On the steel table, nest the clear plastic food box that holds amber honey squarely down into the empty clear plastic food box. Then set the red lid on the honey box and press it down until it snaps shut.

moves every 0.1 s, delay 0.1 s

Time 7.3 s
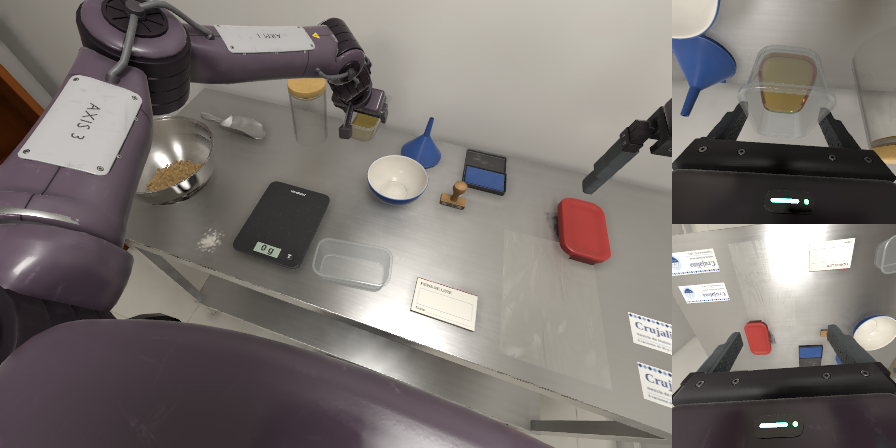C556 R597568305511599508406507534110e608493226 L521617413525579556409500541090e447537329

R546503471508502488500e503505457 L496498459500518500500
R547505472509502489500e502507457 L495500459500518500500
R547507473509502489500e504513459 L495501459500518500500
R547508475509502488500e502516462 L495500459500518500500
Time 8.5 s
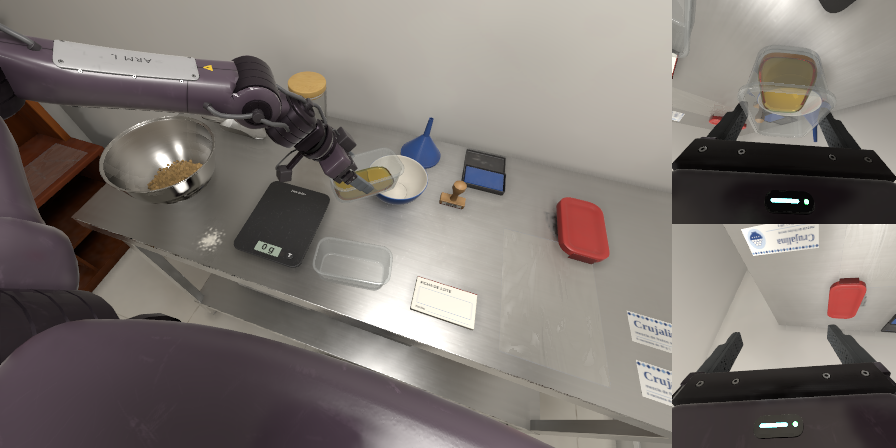C556 R654589288549576544416526548110e616516185 L514616361558579521467499594090e409534318

R505537535504497503500 L492499459500518500500
R500536537503496504500 L493500459500518500500
R496534538502496504500 L493500458500517499500
R493534539501497505500 L492501457500517499500
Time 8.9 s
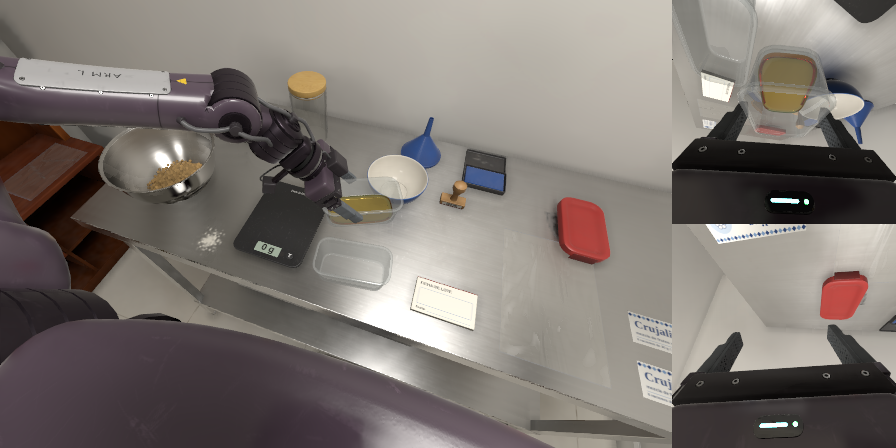C556 R657605303543575551413519546110e627535194 L512616343561579504494499600090e403536313

R490533539500497506500e501581535 L491505459500515500500
R486531541500496507500 L492508464500511500500e493508495
R484529542500495506500 L494509473499507500500
R483529541500495506500 L495507483499504500500
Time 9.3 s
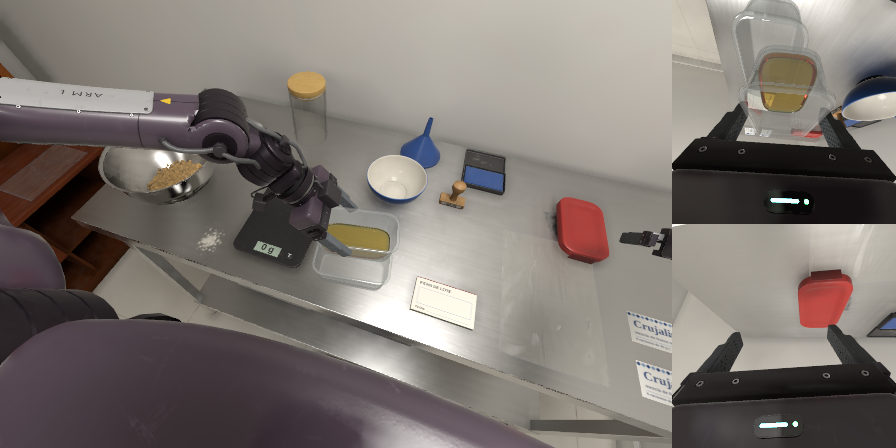C556 R653620321533578553409510541110e628568209 L509618325561579491516499599090e398538309

R484525537500496506500 L497502492500502500500
R486521531500497506500
R490515521500498504500
R494509513500499502500
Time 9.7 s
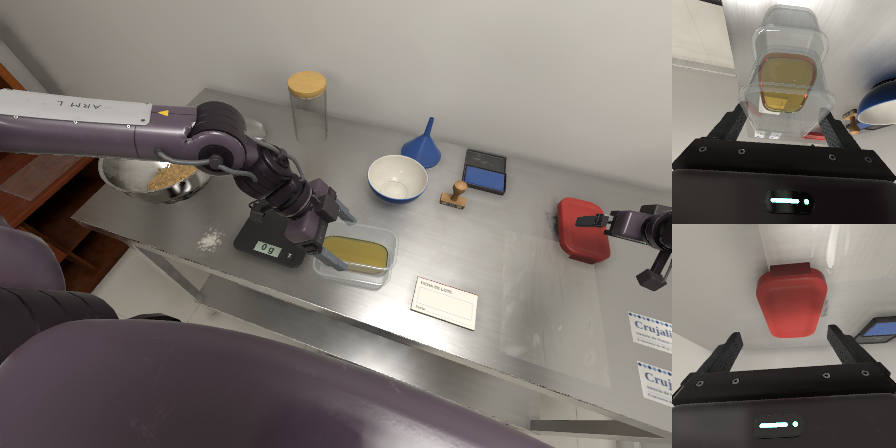C556 R647631338522581554406502535110e624580224 L508620321560579488520500598090e398539308

R497503505
L499499499
hold
R500499499
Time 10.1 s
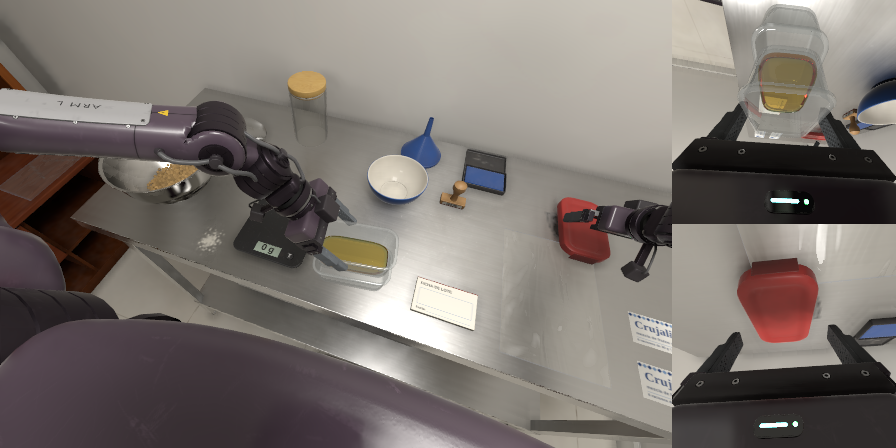C556 R645634341520582554406500534110e622582228 L508620321560579488519500598090e398539308

hold
hold
R499498499 L500500500
R499497498
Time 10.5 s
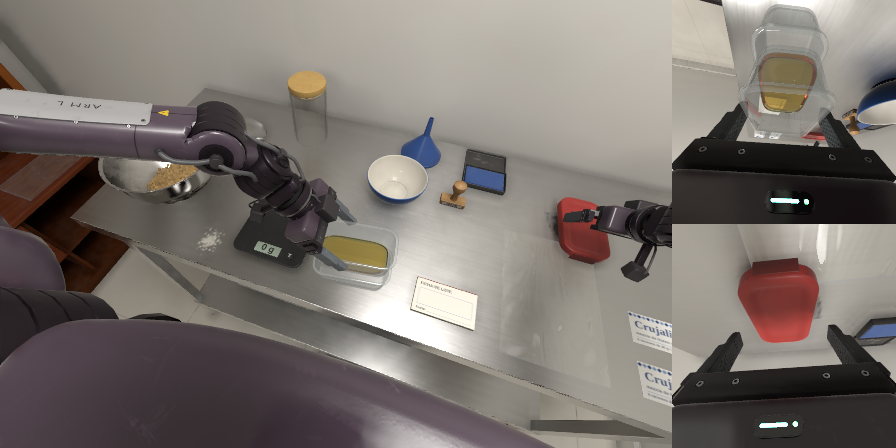C556 R646634342520582554406500534110e622582228 L508620321560579488519500598090e398539308

R499498498
hold
hold
hold
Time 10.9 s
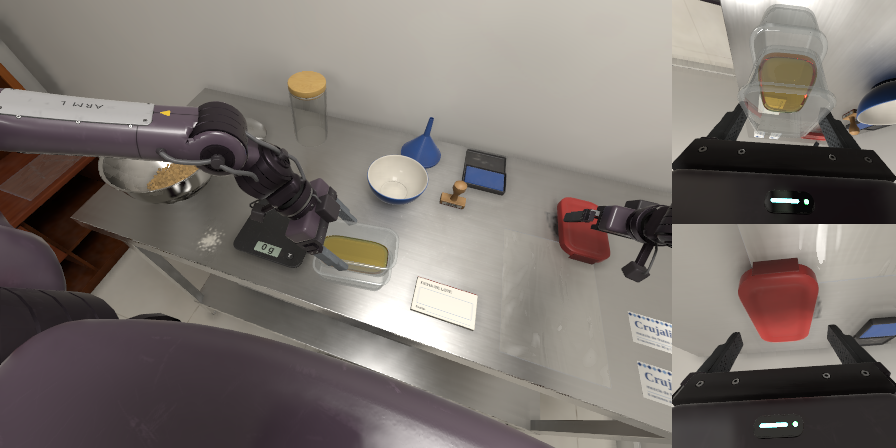C556 R646634341520582554406500534110e622582228 L508621321560579488519500598090e398539309

L499504499500500499500
L499510498499500499500
L499514498499500499500
L500514499
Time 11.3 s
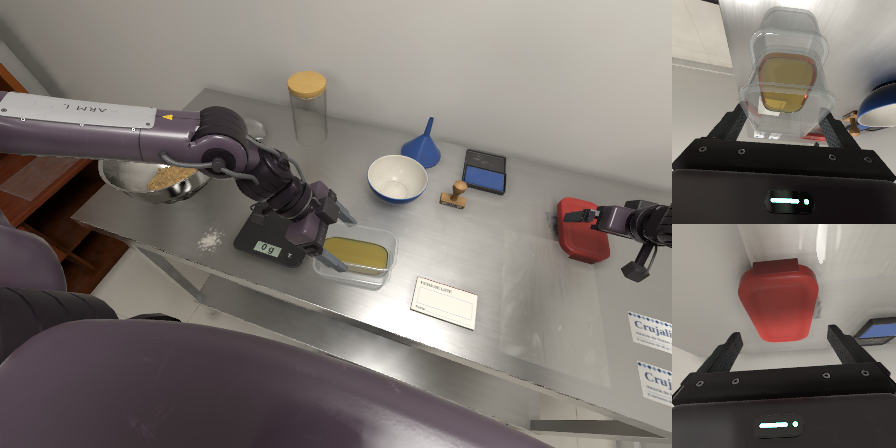C556 R645634341520582554406500534110e622582228 L508622321560579488519500598090e398540309

L499512499e504507504
L499509499500500500520e502508503
L499506499e501507502
L499503499e501502502
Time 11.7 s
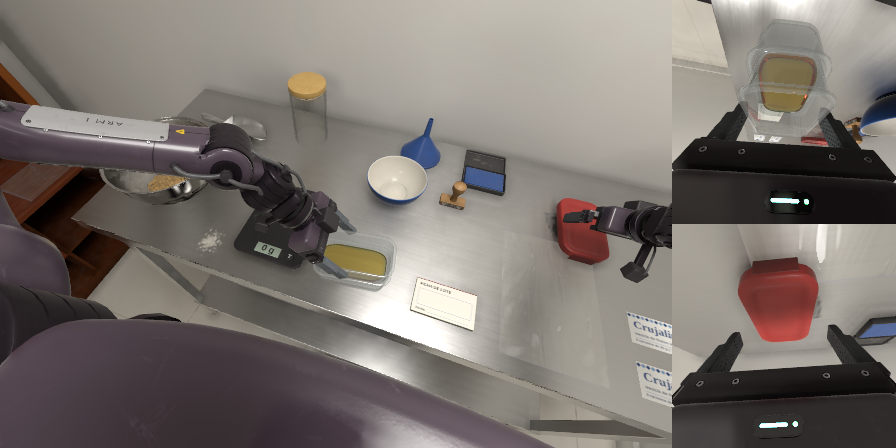C556 R646635341520582554406500534110e622582228 L508629321561578487520501598090e399544310

Le501499502
hold
hold
hold
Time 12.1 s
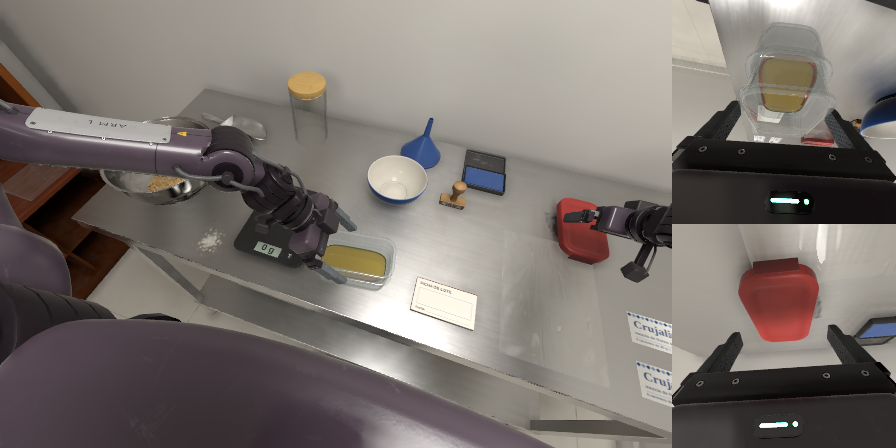C556 R646634341520582554406500534110e622582228 L508630321561578487519501598110e399544311

hold
hold
R502504503 L497491499
R504509508 L493481500
R504515511 L488472503
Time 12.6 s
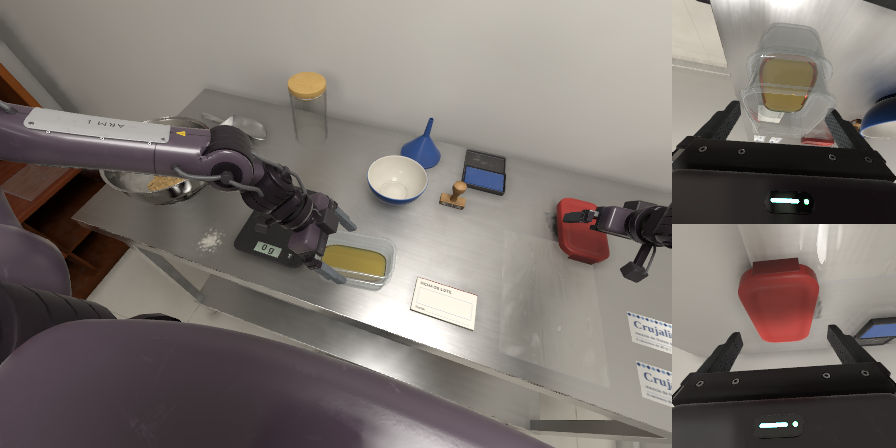C556 R646635342520582554406500534110e622582229 L508629321561578487520501598110e399544310

R504519512500500500500 L482466505
R503519509 L472468508
R502515506500500500500 L463472511
R500512503 L459476513
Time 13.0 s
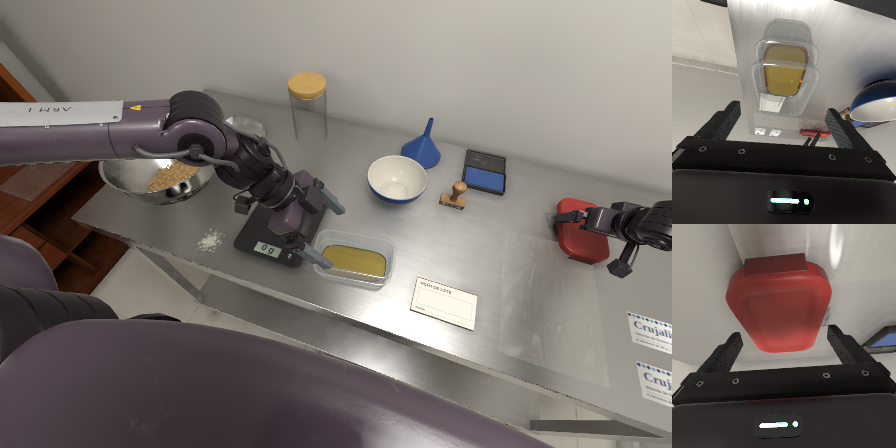C556 R648643347519582554406500534110e619585234 L500616323561578488519500598110e390543300

R500509501500500500482 L459479513500500500500
R500505500 L464481512
R500501499 L470484510
L478489507
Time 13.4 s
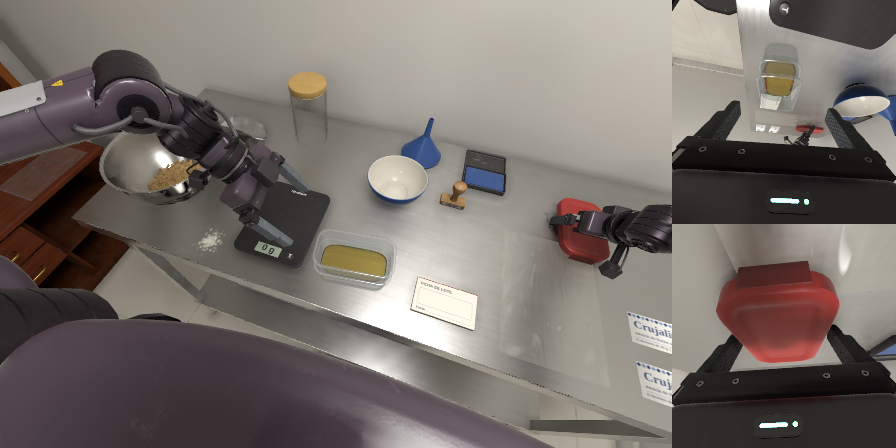C556 R649648349519582554406500534110e619586237 L483606329561578488519500598110e383546288

L486492504
L493496501
L498499499
hold
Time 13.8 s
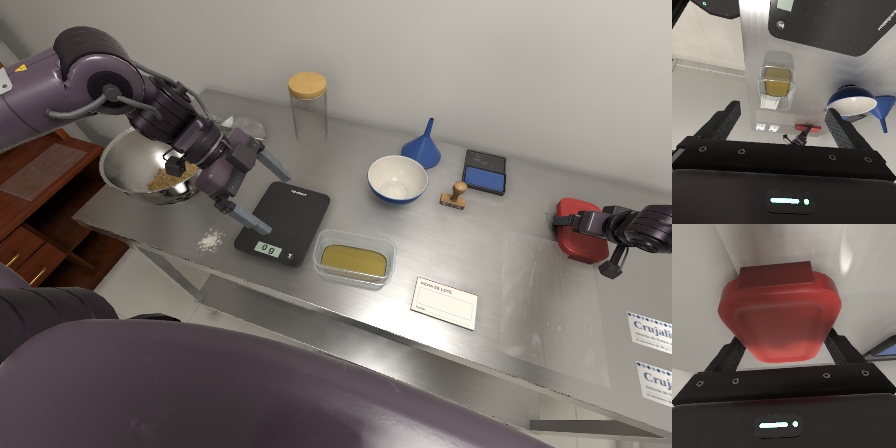C556 R649648348519582554406500534098e619586237 L476603331561578488519500598110e381547285

R500498499
R500491499
R500482499
R499475499
R499472499
